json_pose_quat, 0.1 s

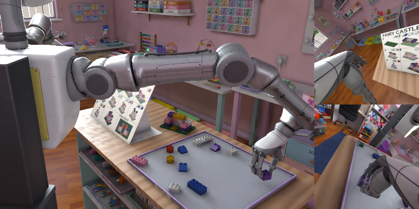R 148 -779 59, 0 0 -100, -36 93 0, 25, tips 15 29 134, 25 70 135, 7 70 135, -11 45 61. L 552 106 315, 0 0 -100, -100 0 0, 104, tips 9 10 133, 25 -112 135, 6 -113 135, -11 -113 131. Base. Camera -726 -490 634, 93 10 -36, 10 -99 0
{"right": {"position": [0.148, -0.779, 0.059], "rotation": [0.000, -0.185, 0.983, -0.001], "gripper": 0.025, "thumb": [0.015, 0.029, 0.134], "index": [0.025, 0.070, 0.135], "middle": [0.007, 0.070, 0.135], "ring": [-0.011, 0.045, 0.061]}, "left": {"position": [0.552, 0.106, 0.315], "rotation": [0.000, 0.707, -0.707, -0.002], "gripper": 0.104, "thumb": [0.009, 0.010, 0.133], "index": [0.025, -0.112, 0.135], "middle": [0.006, -0.113, 0.135], "ring": [-0.011, -0.113, 0.131]}, "base": [0.000, 0.000, 0.000]}

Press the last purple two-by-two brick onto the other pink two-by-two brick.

{"right": {"position": [0.154, -0.775, 0.068], "rotation": [0.000, -0.187, 0.982, -0.001], "gripper": 0.010, "thumb": [0.020, 0.072, 0.114], "index": [0.022, 0.047, 0.126], "middle": [0.006, 0.051, 0.125], "ring": [-0.011, 0.046, 0.060]}, "left": {"position": [0.552, 0.107, 0.315]}}
